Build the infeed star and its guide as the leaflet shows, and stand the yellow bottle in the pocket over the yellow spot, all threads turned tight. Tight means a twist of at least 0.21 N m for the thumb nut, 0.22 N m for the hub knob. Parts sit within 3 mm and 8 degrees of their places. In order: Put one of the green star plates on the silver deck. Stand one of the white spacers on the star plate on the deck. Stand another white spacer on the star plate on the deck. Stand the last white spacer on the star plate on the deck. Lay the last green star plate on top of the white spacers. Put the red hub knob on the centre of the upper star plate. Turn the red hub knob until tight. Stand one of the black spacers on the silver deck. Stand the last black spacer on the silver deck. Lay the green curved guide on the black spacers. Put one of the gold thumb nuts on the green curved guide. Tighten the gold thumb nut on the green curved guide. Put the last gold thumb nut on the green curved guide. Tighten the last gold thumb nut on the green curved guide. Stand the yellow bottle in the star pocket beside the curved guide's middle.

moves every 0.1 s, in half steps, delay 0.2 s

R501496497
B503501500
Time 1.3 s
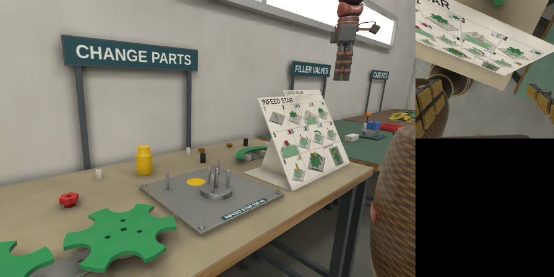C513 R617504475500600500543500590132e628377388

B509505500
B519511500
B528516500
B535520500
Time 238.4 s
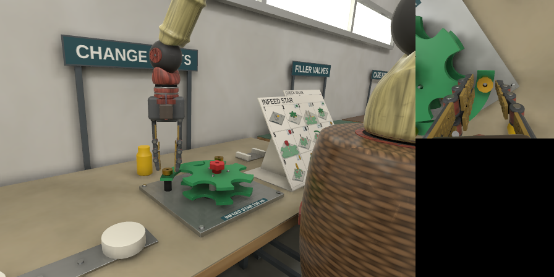C513 R473561413500600500402500479037e528406384

R501504502500578500500
R503496501501610502500
R503496501500616500500
R503496501500616500500
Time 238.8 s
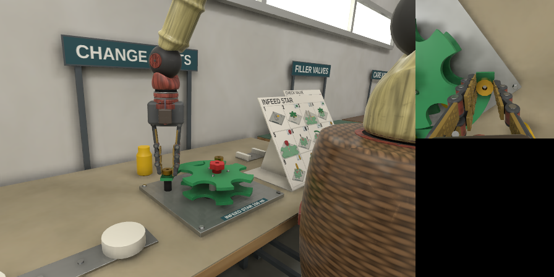C513 R473564413500600500400500502028e527408385

R503496501498616501500
R503496501498616501500
R503496501500616500500
R503496501499616498500
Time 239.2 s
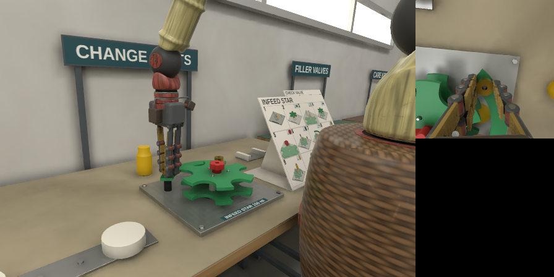C513 R473564413499600500433499575028e527408385

R503496501499616498500
R503496501500616500500
R503496501500616500500
R503496501500616500500
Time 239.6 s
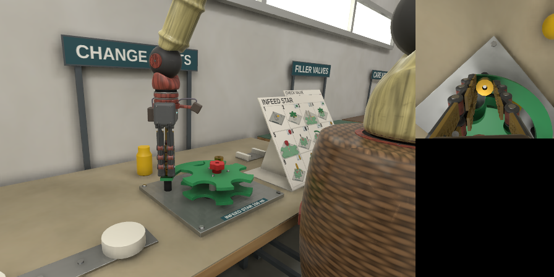C513 R473564413500600500509500600028e527408385

R503494501500616500500
R503494501500616500500
R503494501500616500500
R503494501500616500500
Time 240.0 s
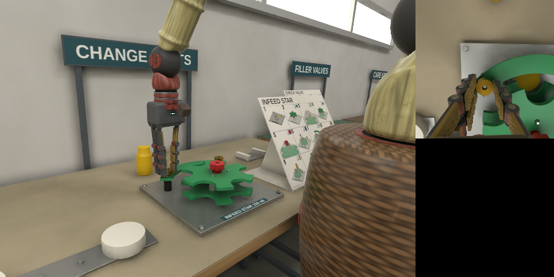C513 R473564413500600500579500561027e527408385

R503494501500616500500
R503494501500616500500
R503494501500616500500
R503494501500616500500
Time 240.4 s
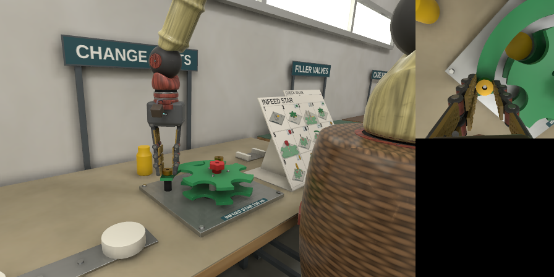C513 R473564413500600500599500483027e527408385

R503494501500616500500
R503494501500616500500
R503494501500616500510
R503494501500616500500
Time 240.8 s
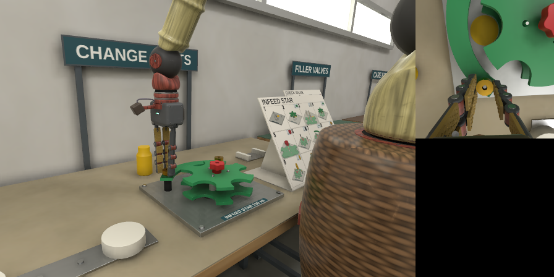C513 R473564413499600500555500416027e527408385

R503494501500608500500
R503494501500570500500
R504498500500528500500
hold
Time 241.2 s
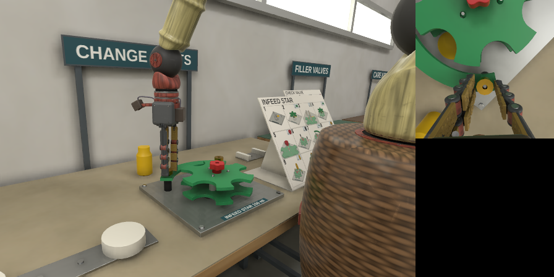C513 R473564413499600500481500402037e527408385

R502498499500500500500
hold
hold
R503498501
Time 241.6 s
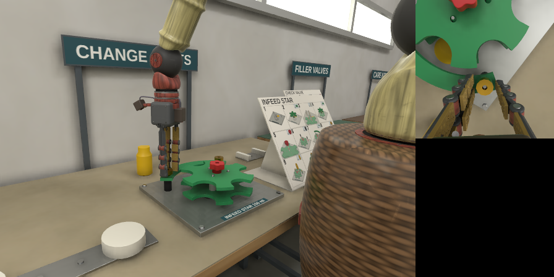C513 R473564413499600500476500403037e527408385

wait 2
R503486501500502500500
R503476501500494500500
R503478501500456500500
R504490500500414500500
R503496501500390500500
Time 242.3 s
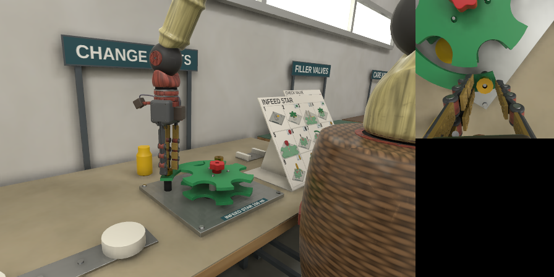C513 R473562413499600500477500403037e528407385

R500498500500386500500
R502498499500384500500
R503498501500384500500
R503496501500384500500
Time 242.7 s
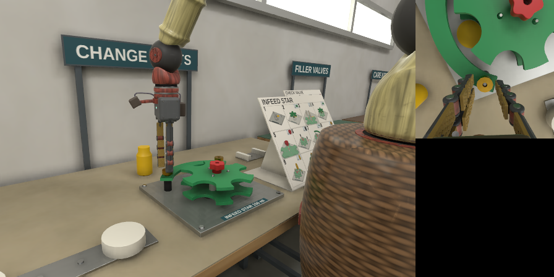C513 R473561413499600500544500410037e528406384

R503496501500386500500
R503496501500386500500
R503496501498384501500
R503498501498384501500
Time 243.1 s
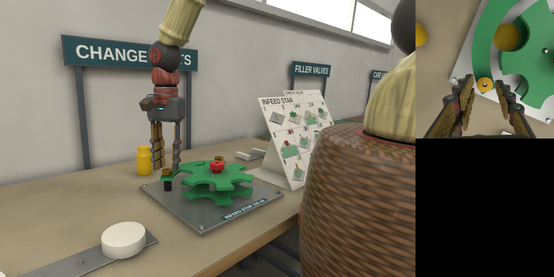C513 R473561413500600500596500471037e528406384

R503500501500390500482
R503508501501414502500
R503516501501450502500
R504514500500514500500
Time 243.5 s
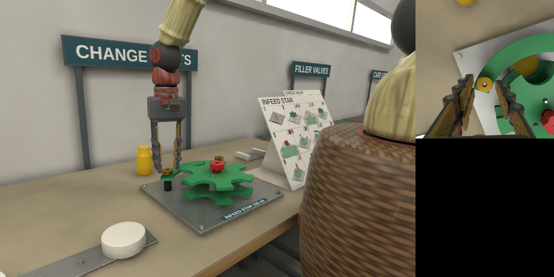C513 R473561413500600500587500549037e528406384

R503504501500570500500
R502498499500600500500
R500498500500602500500
R501496502500580500500
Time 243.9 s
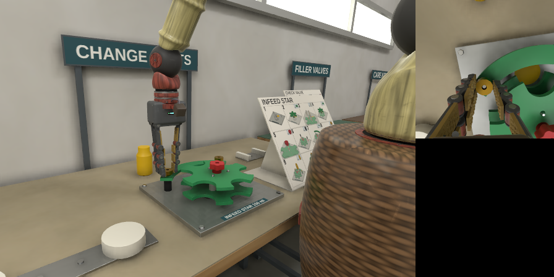C513 R473564413500600500587500549028e527408385

R502496503500554500500
R503498501500484500500
R502498499500464500500
hold
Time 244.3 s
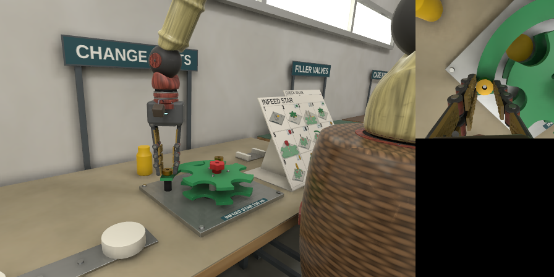C513 R473564413500600500600500494028e527408385

hold
R502496496500498500490
R502496496500516500500
R502496496498556501500
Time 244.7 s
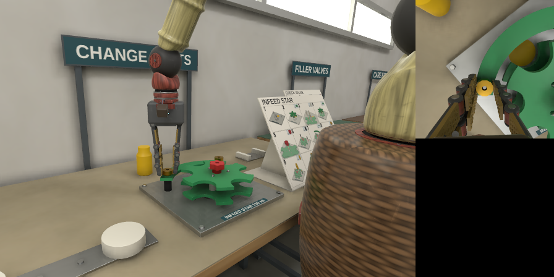C513 R473564413500600500600500509027e527408385

R502496496498594501500
R502498499498612501500
R502498499500598500510
R503498501500556500506
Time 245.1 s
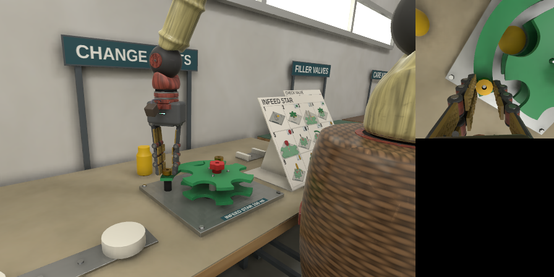C513 R473564412500600500594500466028e527408385

hold
hold
hold
hold
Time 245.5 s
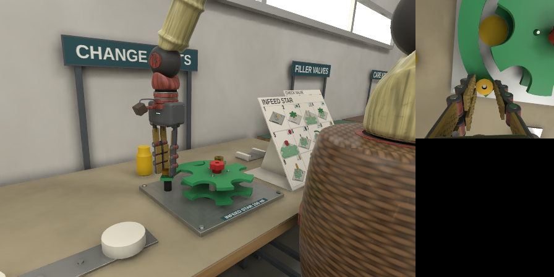C513 R473564412500600500577500436033e527408385

hold
hold
R501474502
R496450509501496502528
R483438534501484502500
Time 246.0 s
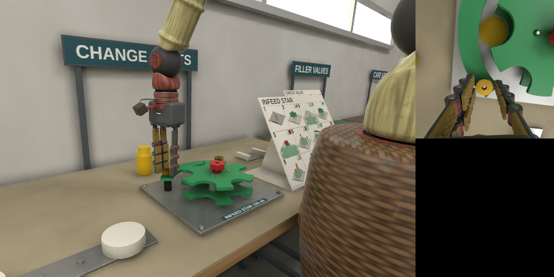C513 R473564412500600500577500436034e527408385

R470446558500470500500
R454456582499460498500
R450468590499456498500
R449474593500454500500
